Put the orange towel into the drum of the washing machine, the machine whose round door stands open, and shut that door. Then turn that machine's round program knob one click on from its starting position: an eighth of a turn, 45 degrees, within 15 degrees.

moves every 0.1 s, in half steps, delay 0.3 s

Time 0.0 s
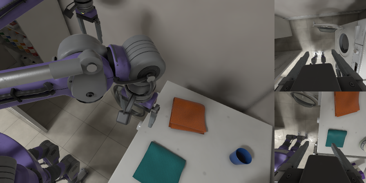C556 R499612301500600500587500450080e400546269 L448617403500600500586500450080e367574343

hold
R511512505503504495500 L484498496
R529532514509512487500 L457494487
R545552522515520479500 L430490479
R557566529518526473500 L409488472
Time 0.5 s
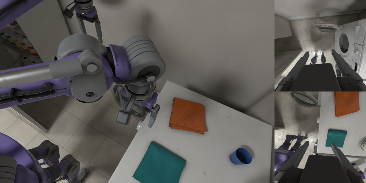C556 R500612301501600500586500450080e400546269 L448617403500600500586500450080e367574343

R566574533521528470500 L399486470
R570576535524530470500 L397486469
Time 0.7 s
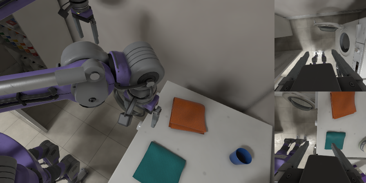C556 R504617303507600504583497445080e400546269 L442616401500600500586500450080e362569341

R571576533526532470500 L399486470
R571574533530532472500 L401486471
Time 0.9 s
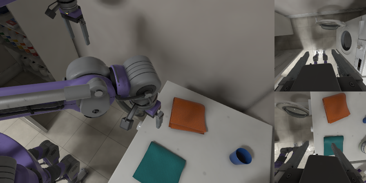C556 R510625306518598510577492436080e401546269 L432615398501600500586500450080e353560335

R563566531529528474500 L416488476
R554556527524524479500 L439492483
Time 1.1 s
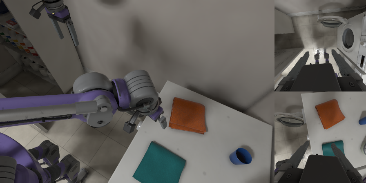C556 R518633310530594516568491427080e403547270 L421613395501600500586500450080e343554329

R543546521521518484500 L465496489
R535536515517514488500 L487498496
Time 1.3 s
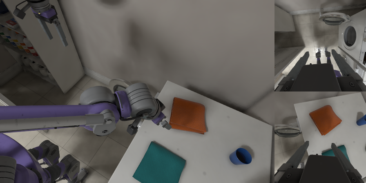C556 R525641313541588522558493419080e407547271 L410612392501600500586500450080e334550323

R522522509511510492500
R509510504 L500500500
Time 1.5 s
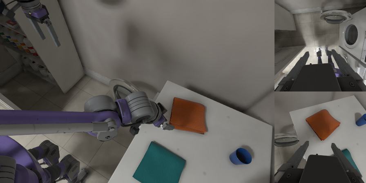C556 R531647316550583525550496414080e412549273 L404611390501600500586500450080e329548319

hold
hold
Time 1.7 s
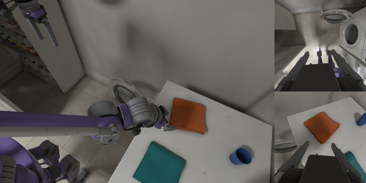C556 R534650317554579528546499411080e416550274 L403611390500600500586500450080e328547318

R502502501
R516514504500496500500
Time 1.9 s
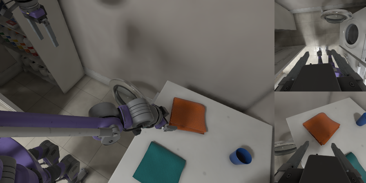C556 R535651318555579528545500411080e417550275 L403611390500600500586500450080e328547318

R530528508500494500500
R539536511500492500500
R541540512500492500500
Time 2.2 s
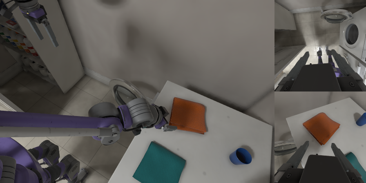C556 R535651318555579528545500411080e417550275 L403611390500600500586500450080e328547318

R534540508500494500500
R525538508
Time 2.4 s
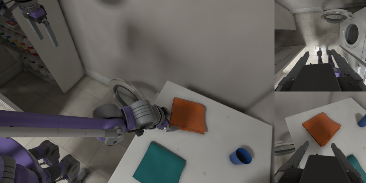C556 R538654319555579529547500412080e421552276 L403611390500600500586500450080e328547318

R515534505500498500500
R509530504
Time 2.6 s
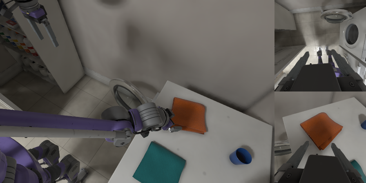C556 R542658320554579531550500413080e427555278 L403611390500600500586500450080e328547318

R504524502
R502516501
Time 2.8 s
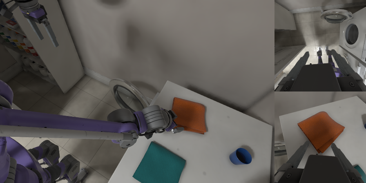C556 R545662321553579531551500414080e432557279 L403611390500600500586500450080e328547318

R500510500
hold
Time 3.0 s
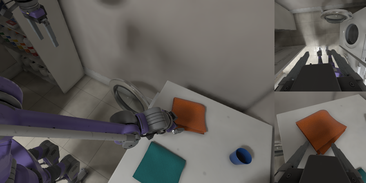C556 R546666321553579532552500414080e435559280 L403611390500600500586500450080e328547318

R502506501501500503500
hold
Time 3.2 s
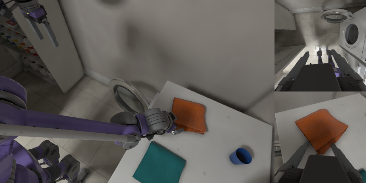C556 R547667321553578532552499414080e436560280 L403611390500600500586500450080e328547318

hold
hold
